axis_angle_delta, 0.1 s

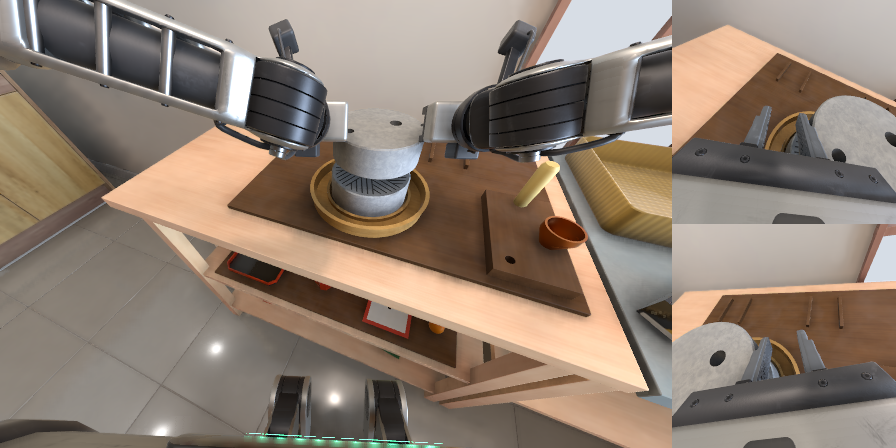R 512 -164 153, 87 -1 -50, -1 -100 0, 36. L 509 54 153, 86 0 -50, -1 -100 0, 36. Base. Camera 120 3 340, 66 3 -75, 4 -100 0

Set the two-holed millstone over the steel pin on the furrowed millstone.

right position: -0.9 1.5 0.8; rotation: 0.36 -0.65 0.67 3.0; gripper: 4.1
left position: -0.7 -1.8 0.8; rotation: -0.49 -0.71 -0.51 2.9; gripper: 4.0
base: 0.0 0.0 0.0
